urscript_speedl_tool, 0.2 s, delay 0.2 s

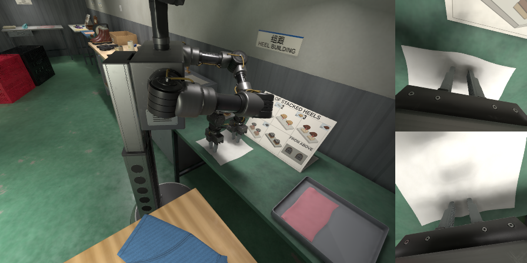R 109 710 811, 1 100 0, 55 0 -83, 29. L 257 710 905, 0 100 0, 55 0 -84, 29. Base. Camera 723, 2 59 81, 100 -3 0

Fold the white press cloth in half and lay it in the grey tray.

speedl(in_tool([0.000, 0.000, 0.000, 0.01, 0.00, 0.01]), a=5) # right
rq_move(211) # right
speedl(in_tool([0.000, 0.000, 0.000, 0.00, 0.00, 0.00]), a=5) # left
rq_move(211) # left
set_base([0.000, 0.000, 0.00])
